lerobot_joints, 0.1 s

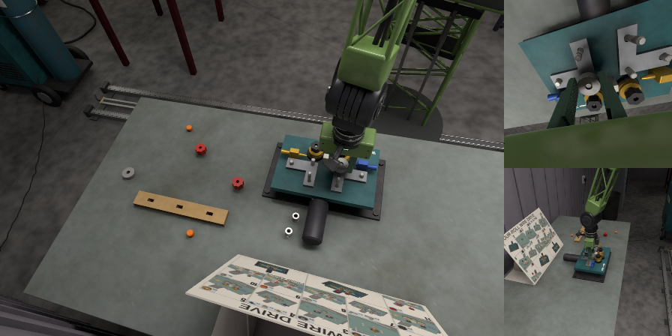R joints -6 51 109 0 20 -16, 822 78 931, 0 0 -100, 36 -93 0, 35. Torso joints 816. Base. Camera 1264 229 1648, -38 -39 -84, -60 79 -10
{"j1.pos": -5.8, "j2.pos": 51.4, "j3.pos": 109.0, "j4.pos": 0.2, "j5.pos": 19.7, "j6.pos": -15.6, "grip.pos": 33, "t1.pos": 815.7, "forward.pos": 0.0, "left.pos": 0.0, "turn_left.pos": 0.0}

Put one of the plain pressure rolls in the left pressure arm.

{"j1.pos": -5.8, "j2.pos": 52.2, "j3.pos": 109.0, "j4.pos": 0.2, "j5.pos": 18.9, "j6.pos": -15.6, "grip.pos": 22, "t1.pos": 815.7, "forward.pos": 0.0, "left.pos": 0.0, "turn_left.pos": 0.0}
